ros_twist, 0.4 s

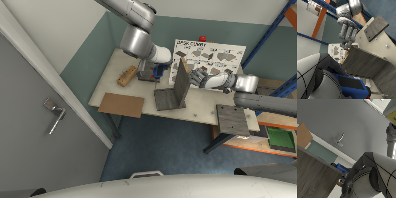R 574 -250 1107, 82 57 -3, -57 82 8, 0, tips 18 43 122, 20 60 123, 7 48 69, -11 46 61. L 592 -98 1126, 44 6 -90, -12 99 1, 35, tips 14 -25 133, 23 -75 136, 5 -76 137, -13 -68 132. Base. Head -5 56. Camera 127 -10 1570, 55 -5 -83, -9 -100 0

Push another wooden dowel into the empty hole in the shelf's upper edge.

right_twist: {linear: {x: 0.002, y: 0.000, z: -0.009}, angular: {x: 0.00, y: 0.00, z: 0.00}}
right_gripper: {position: 0.000}
right_thumb: {thumb_x: 0.000, thumb_y: 0.000, thumb_z: 0.000}
right_index: {index_x: 0.000, index_y: 0.000, index_z: 0.000}
right_middle: {middle_x: 0.000, middle_y: 0.000, middle_z: 0.000}
right_ring: {ring_x: 0.000, ring_y: 0.000, ring_z: 0.000}
left_twist: {linear: {x: 0.000, y: 0.000, z: 0.000}, angular: {x: 0.00, y: 0.00, z: 0.00}}
left_gripper: {position: 0.020}
left_thumb: {thumb_x: 0.000, thumb_y: 0.000, thumb_z: 0.000}
left_index: {index_x: 0.000, index_y: 0.000, index_z: 0.000}
left_middle: {middle_x: 0.000, middle_y: 0.000, middle_z: 0.000}
left_ring: {ring_x: 0.000, ring_y: 0.000, ring_z: 0.000}
cmd_vel: {linear: {x: 0.000, y: 0.000}, angular: {z: 0.000}}
head: {pan: 0.00, tilt: 0.00}
